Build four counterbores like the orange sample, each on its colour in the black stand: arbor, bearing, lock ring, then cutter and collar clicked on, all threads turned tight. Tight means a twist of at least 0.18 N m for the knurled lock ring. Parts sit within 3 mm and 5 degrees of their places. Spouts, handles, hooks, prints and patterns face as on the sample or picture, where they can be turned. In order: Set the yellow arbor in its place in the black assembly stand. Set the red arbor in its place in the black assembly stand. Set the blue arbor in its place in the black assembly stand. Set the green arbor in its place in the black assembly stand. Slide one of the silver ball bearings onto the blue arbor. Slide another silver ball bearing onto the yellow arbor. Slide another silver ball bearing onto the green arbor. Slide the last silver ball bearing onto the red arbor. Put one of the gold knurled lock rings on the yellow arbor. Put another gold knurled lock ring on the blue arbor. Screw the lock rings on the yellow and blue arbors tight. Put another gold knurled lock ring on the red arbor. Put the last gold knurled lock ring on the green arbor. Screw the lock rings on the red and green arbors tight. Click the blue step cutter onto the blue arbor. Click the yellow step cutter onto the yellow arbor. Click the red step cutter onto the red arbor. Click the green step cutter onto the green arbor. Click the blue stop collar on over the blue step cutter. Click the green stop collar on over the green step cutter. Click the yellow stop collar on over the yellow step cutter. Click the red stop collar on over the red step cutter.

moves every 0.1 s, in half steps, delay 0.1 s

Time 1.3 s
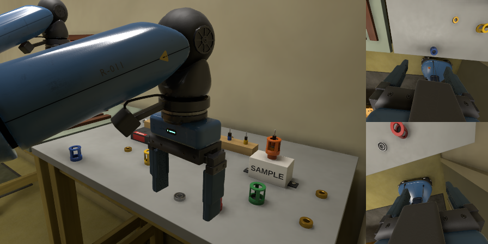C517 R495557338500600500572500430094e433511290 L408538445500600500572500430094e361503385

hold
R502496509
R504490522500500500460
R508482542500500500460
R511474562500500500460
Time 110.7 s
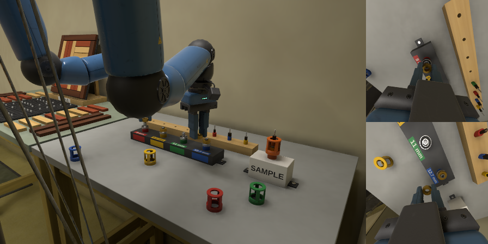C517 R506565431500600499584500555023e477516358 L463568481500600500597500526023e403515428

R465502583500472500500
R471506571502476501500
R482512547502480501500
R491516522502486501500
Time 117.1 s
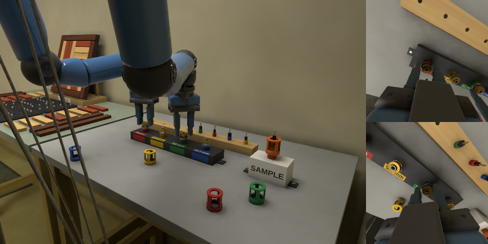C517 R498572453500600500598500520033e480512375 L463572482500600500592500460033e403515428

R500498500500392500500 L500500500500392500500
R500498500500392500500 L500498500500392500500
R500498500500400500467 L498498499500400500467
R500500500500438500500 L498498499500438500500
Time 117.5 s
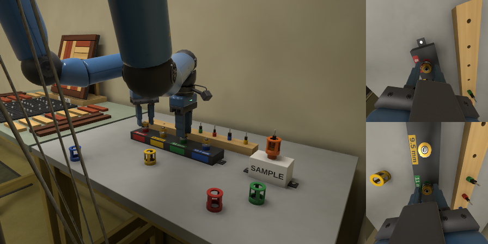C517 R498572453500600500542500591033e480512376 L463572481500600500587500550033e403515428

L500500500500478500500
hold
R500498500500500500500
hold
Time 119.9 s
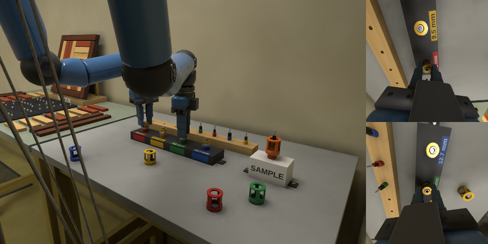C517 R497572453500600500463500407023e480512376 L463572481500600500416500445024e403515428

R500502500501608498500 L500502500500608500500
R500502500501608498500 L500502500500608500500
R502502501501602498500 L500502500500600500500
R500502500500564500500 L500502500500562500500
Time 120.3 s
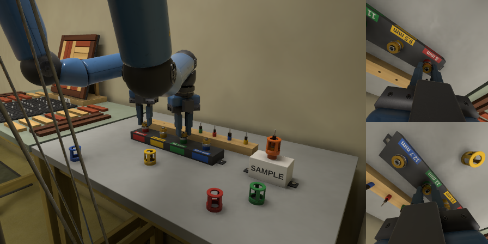C517 R497572453500600500407500464023e480512376 L462572481500600500403500524024e403515428

L500502500500522500500
hold
hold
R500500500501500498510 L500502500500498500510
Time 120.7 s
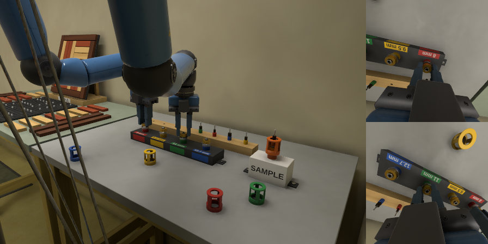C517 R497572453499600500400499502023e480512376 L462572481500600500420500559024e403515428

L500502500500498500509
hold
hold
R500500500500492500500 L502500501500492500500
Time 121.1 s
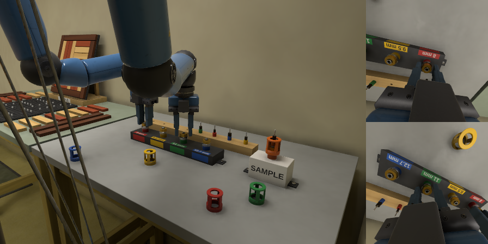C517 R498572453500600500400500502033e480512375 L462572481500600500419500559034e403515428

R500500500500452500500 L500500500500454500500
R500500500500412500500 L500498500500412500500
R500500500500396500500 L500498500500394500500
R500500500500392500500 L500500500500392500500
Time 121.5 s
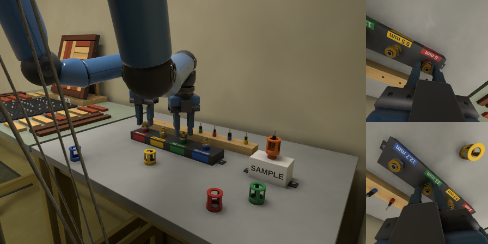C517 R498572453500600500406500467033e480512375 L463572481500600500404500528033e403515428

R500498500500390500500 L500500500500392500500
R500498500500392500500 L500500500500392500500
R500500500500392500500 L500498500499392502500
R500500500500392500500 L500498500499392502500
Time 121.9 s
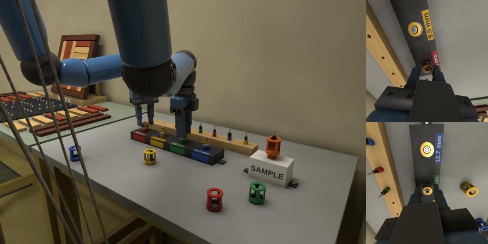C517 R498572453500600500451500413033e480512375 L463572482500600500410500457033e403515428

R500498500500392500500 L500500500500390500500
R501498498500390500500 L500500500500390500500
R501500498500390500500 L500498500500392500500
R500500500500392500500 L501498498500392500500
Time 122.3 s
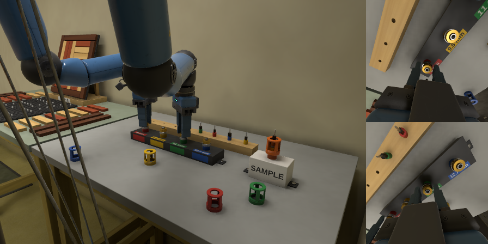C517 R498572453500600500532500405033e480512375 L463572482500600500472500404033e403515428

R500500500500392500500 L499500498500392500500
R500500500500392500500 L498500499500392500500
R498500499500392500500 L500500500500392500500
R498498499500392500500 L500500500500392500500
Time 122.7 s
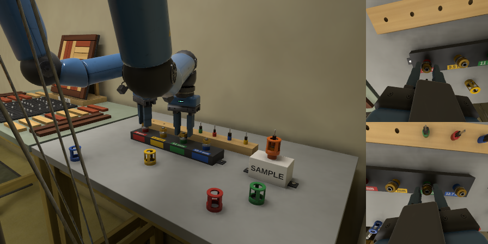C517 R498572453500600500595500470033e480512375 L462572481500600500561500421033e403515428

R500498500500392500500 L500500500500392500500
R500500500501390498500 L500498500500390500500
R500500500501390498500 L500498500500390500500
R500500500500392500500 L500500500500392500500
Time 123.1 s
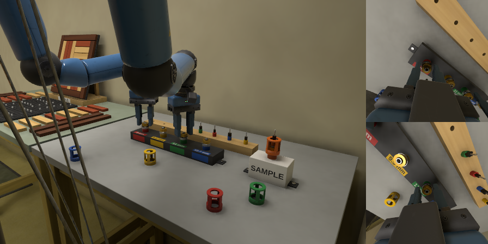C517 R498572453500600500591500542033e480512375 L463572481500600500598500482033e403515428

R500498500500392500500 L500500500500392500500
R501498498500392500500 L500500500500392500500
R501500498500392500500 L500498500500392500500
R500500500500392500500 L500498500500392500500
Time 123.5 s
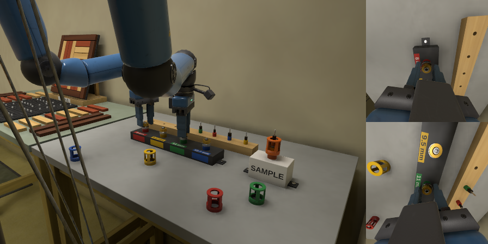C517 R498572453500600500530500595033e480512375 L463572482500600500579500561033e403515428

R500500500500392500500 L500500500500390500500
R500500500500390500500 L500500500500390500500
R500500500500392500500 L500500500500392500500
R500498500500400500500 L500498500500400500500
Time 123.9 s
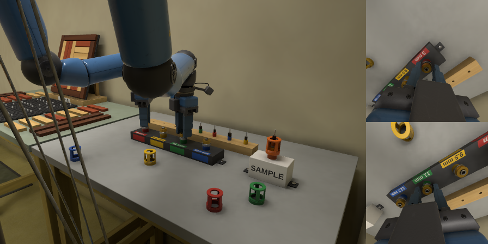C517 R498572453500600500440500580033e480512375 L463572482500600500497500600033e403515428

R498498499500438500500 L500498500500438500500
R498500499500478500500 L501500498500478500500
R500500500 L499500498
R500500500500500500466 L498500499500502500467
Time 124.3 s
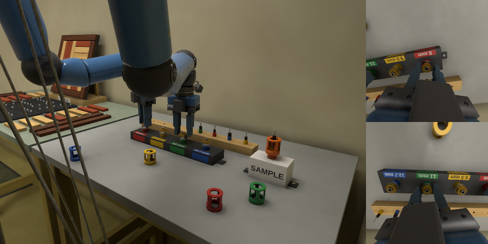C517 R498572453500600500410500543033e480512376 L463572482500600500451500587033e403515428

hold
L500500500500500500500
hold
hold
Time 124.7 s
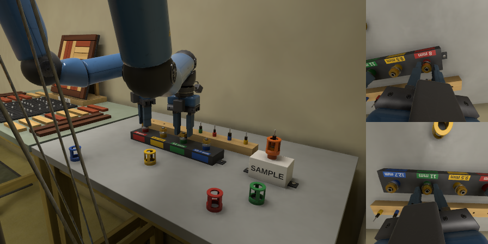C517 R498572453500600500410500543032e480512376 L463572481500600500451500587024e403515428

hold
R500498500500508500500 L500500500500508500500
R500498500500548500500 L500500500500546500500
R500500500500588500500 L500500500500588500500
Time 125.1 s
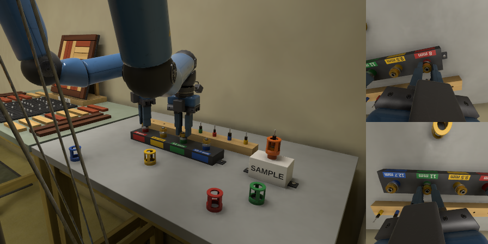C517 R498572453500600500411500545023e480512376 L463572481500600500453500588024e403515428

R500500500500604500500 L500500500500606500500
R500500500500608500500 L500500500500608500500
R500500500498610499500 L500500500500608500500
R500500500498608499500 L500500500500608500500
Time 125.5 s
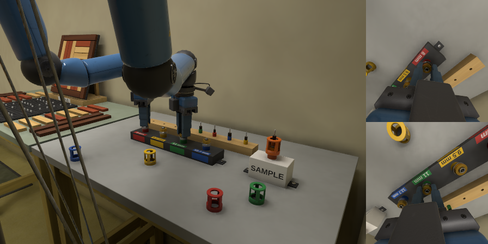C517 R498572453500600500465500594023e480512375 L463572481500600500525500597024e403515428

R500500500500608500500 L500500500500610500500
R500500500500610500500 L500500500500610500500
R500500500500608500500 L500500500500608500500
R500500500500608500500 L500500500500608500500
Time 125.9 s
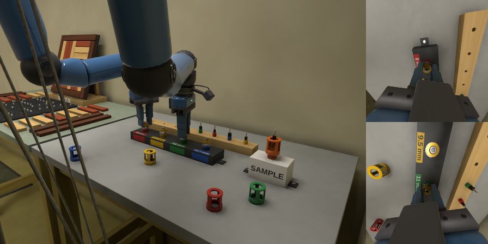C517 R498572453500600500546500589023e480512375 L463572481500600500589500546024e403515428

R499500502500610500500 L500500500500608500500
R499500502499608502500 L500500500498608499500
R499500502499608502500 L500500500498610499500
R499500502500610500500 L500500500500610500500
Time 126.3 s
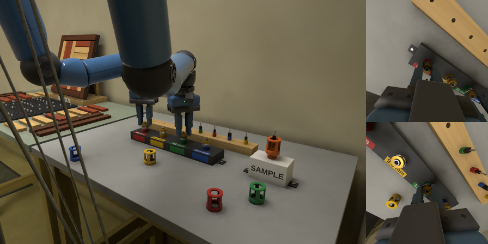C517 R498572453500600500594500535023e480512375 L462572481500600500597500475024e403515428

R499500502500610500500 L500500500500608500500
R499500502500608500500 L502500501500608500500
R502500501502608501500 L502500501500608500500
R502500501502608501500 L500500500500610500500
